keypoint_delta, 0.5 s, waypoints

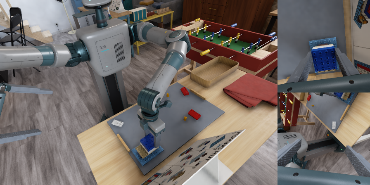R -347 347 340, 35 67 65, -39 74 -55, 128. L 0 653 413, 0 100 0, 57 0 -82, 62. Camera 732, -6 65 75, 100 10 0

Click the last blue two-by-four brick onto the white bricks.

R499499501501500501501500501 L499498501493500511507500490
